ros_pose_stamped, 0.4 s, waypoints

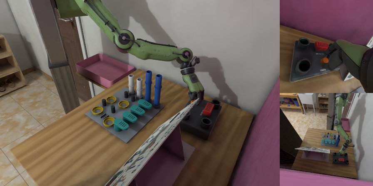R 453 -670 106, 1 -6 -100, -5 -100 6, 19, tips 15 29 125, 25 62 126, 7 63 125, -10 43 56. Base. Camera -63 -1158 662, 33 72 -61, 91 -41 0
pose: {position: {x: 0.4525, y: -0.6698, z: 0.1061}, orientation: {x: 0.999, y: -0.023, z: 0.004, w: 0.030}}
gripper: {position: 0.0188}
thumb: {thumb_x: 0.0153, thumb_y: 0.0290, thumb_z: 0.1246}
index: {index_x: 0.0246, index_y: 0.0625, index_z: 0.1257}
middle: {middle_x: 0.0066, middle_y: 0.0632, middle_z: 0.1252}
ring: {ring_x: -0.0101, ring_y: 0.0428, ring_z: 0.0557}
base: {forward: 0.0000, left: 0.0000, turn_left: 0.000}

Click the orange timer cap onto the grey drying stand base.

pose: {position: {x: 0.4455, y: -0.6733, z: 0.0951}, orientation: {x: 0.999, y: -0.040, z: 0.002, w: 0.022}}
gripper: {position: 0.0042}
thumb: {thumb_x: 0.0184, thumb_y: 0.0511, thumb_z: 0.1172}
index: {index_x: 0.0218, index_y: 0.0493, index_z: 0.1212}
middle: {middle_x: 0.0063, middle_y: 0.0549, middle_z: 0.1220}
ring: {ring_x: -0.0100, ring_y: 0.0426, ring_z: 0.0558}
